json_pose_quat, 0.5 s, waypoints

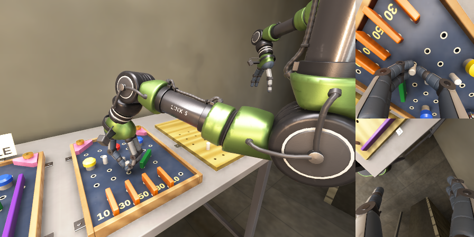R 685 -52 185, 0 0 -100, 100 0 0, 126, tips 0 -75 146, 12 74 147, -12 74 147. L 288 542 34, -3 -6 -100, 34 94 -7, 2, tips 0 9 145, 12 -10 146, -12 -10 146. Base. Camera -129 412 336, 93 -5 -36, -5 -100 0
{"right": {"position": [0.685, -0.052, 0.185], "rotation": [0.000, -0.707, -0.707, 0.002], "gripper": 0.126, "thumb": [0.000, -0.075, 0.146], "index": [0.012, 0.074, 0.147], "middle": [-0.012, 0.074, 0.147]}, "left": {"position": [0.288, 0.542, 0.034], "rotation": [0.011, -0.174, -0.984, 0.031], "gripper": 0.002, "thumb": [0.000, 0.009, 0.145], "index": [0.012, -0.010, 0.146], "middle": [-0.012, -0.010, 0.146]}, "base": [0.000, 0.000, 0.000]}

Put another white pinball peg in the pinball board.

{"right": {"position": [0.684, -0.052, 0.185]}, "left": {"position": [0.288, 0.542, 0.022], "rotation": [0.013, -0.174, -0.984, 0.035], "gripper": 0.000, "thumb": [0.000, 0.002, 0.142], "index": [0.012, -0.003, 0.144], "middle": [-0.012, -0.005, 0.144]}}
